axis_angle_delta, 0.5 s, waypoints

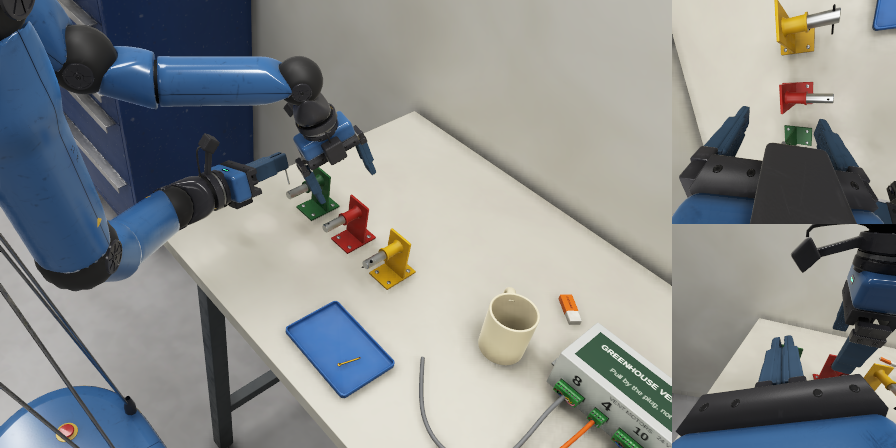R 558 -9 134, 100 -2 0, -1 -91 41, 5. L 620 -121 136, 33 -22 -92, -89 24 -38, 94. Base. Camera -35 -777 900, 51 52 -69, 76 -65 7

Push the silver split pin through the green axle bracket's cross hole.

right position: 0.0 -0.4 -0.7; rotation: 1.00 0.00 -0.01 1.8; gripper: 0.0
left position: 0.0 0.0 0.0
base: 0.0 0.0 0.0
